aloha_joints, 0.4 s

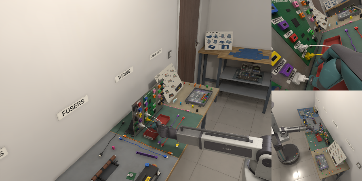R joints 9 82 129 -63 -44 154, 800 -243 930, 88 -18 -44, -25 -96 -10, 12, tips 15 26 122, 15 69 123, 6 36 87, -9 31 77, -18 32 68. Torso joints 601. Base. Camera 373 1015 1964, 34 -81 -47, -93 -35 -6
[0.162, 1.430, 0.129, -1.108, -0.774, 2.692, 0.12, 0.015, 0.026, 0.122, 0.015, 0.069, 0.123, 0.006, 0.036, 0.087, -0.009, 0.031, 0.077, -0.018, 0.032, 0.068, 0.601, 0.000, 0.000, 0.000]

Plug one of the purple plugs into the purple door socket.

[0.188, 1.457, 0.117, -1.066, -1.045, 2.695, 0.13, 0.015, 0.026, 0.122, 0.015, 0.069, 0.123, 0.006, 0.036, 0.087, -0.009, 0.031, 0.078, -0.018, 0.032, 0.071, 0.601, 0.000, 0.000, 0.000]
